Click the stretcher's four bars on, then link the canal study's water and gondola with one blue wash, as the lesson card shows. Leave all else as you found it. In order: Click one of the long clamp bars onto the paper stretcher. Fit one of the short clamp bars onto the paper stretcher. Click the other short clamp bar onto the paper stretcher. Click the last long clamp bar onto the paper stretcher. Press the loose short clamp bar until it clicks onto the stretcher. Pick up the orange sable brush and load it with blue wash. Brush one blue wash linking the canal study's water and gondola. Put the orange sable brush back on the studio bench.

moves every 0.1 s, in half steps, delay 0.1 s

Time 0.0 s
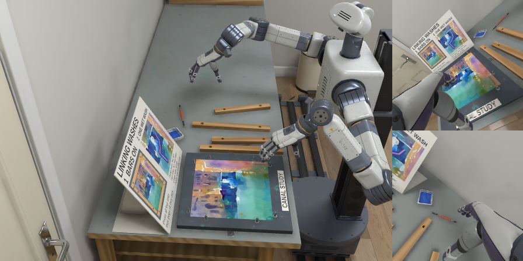C538 R509731631500600500400500505096t515488623i521606624m504606625r487607622l472604602e569706702 L572740521500600500600500495096t515512623i521394624m504394625r487393622l472396602e649747488

hold
R500496500 L500496500
R500484500e500484500 L500486500e500486500
R500468500e500468500 L500470500e500470500
R500454500e500456500 L500454500e500454500
R500444500e501448498 L500442500e496446499
R500440500e501444498 L500440500e496442499
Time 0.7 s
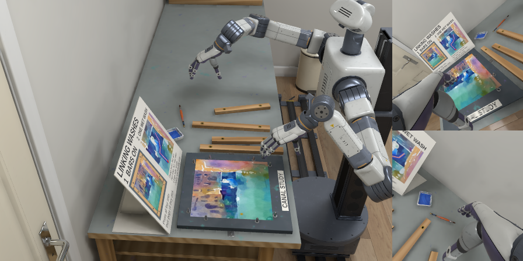C538 R509724631500600500400500505096t515488623i521606624m504606625r487607622l472604602e569698702 L572734521500600500600500495096t515512623i521394624m504394625r487393622l472396602e648739487

R500442500e501444498 L500444500e498444499
R500448500e500448500 L500448500e500448500
R500450500e500450500 L500448500e500450500
R500452500e500452500 L500452500e500452500
R500456500e500454500 L500456500e502454501
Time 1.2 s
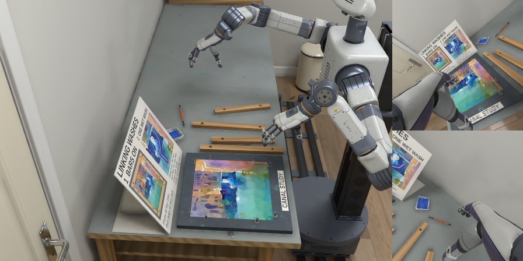C538 R509711631500600500400500505096t515488623i521606624m504606625r487607622l472604602e569688702 L572721521500600500600500495096t515512623i521394624m504394625r487393622l472396602e648728487

R500454500e500452500 L500454500e500454500
R500456500e500454500 L500456500e502454501
R500466500e499460502 L500466500e506462502
R500482500 L500482500e507478503
Le504492501
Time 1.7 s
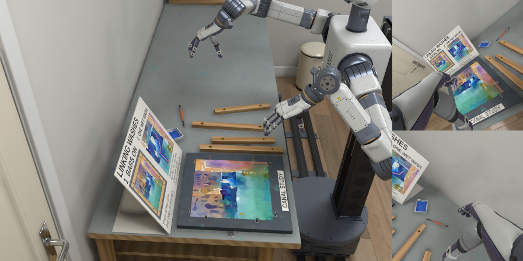C538 R510701631500600500400500505096t515488623i521606624m504606625r487607622l472604602e569675702 L572710521500600500600500495096t515512623i521394624m504394625r487393622l472396602e649716488

L500500500
hold
hold
hold
B500503502
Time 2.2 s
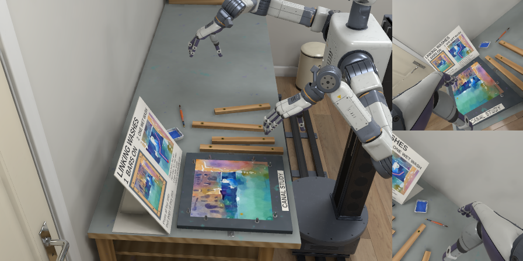C538 R509700631500600500400500505096t515488623i521606624m504606625r487607622l472604602e569675702 L572710521500600500600500495096t515512623i521394624m504394625r487393622l472396602e649716488

R500500500 B500513510
B501529522
B501544533
B502552539
B504551539
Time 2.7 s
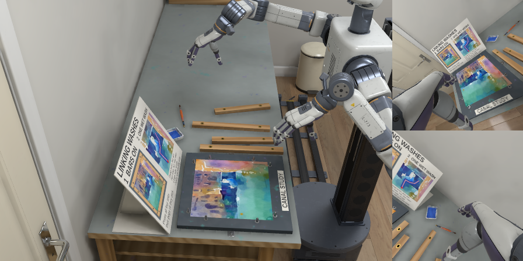C538 R508701607500600499400500498096t515488623i521606624m504606625r487607622l472604602e564676686 L579710502500600500600500502096t515512623i521394624m504394625r487393622l472396602e656716476

B505544533
B504529522
B502512510
hold
hold
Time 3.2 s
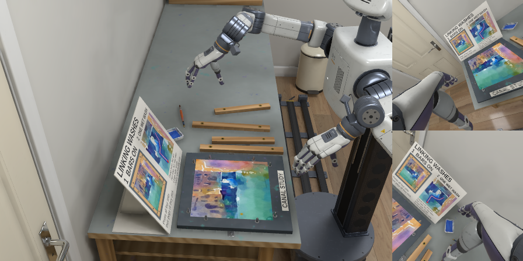C538 R508700576500600501401500489096t515488623i521606624m504606625r487607622l472604602e556675656 L587710477500600501599500510096t515512623i521394624m504394625r487393622l472396602e669717457

hold
hold
hold
hold
hold
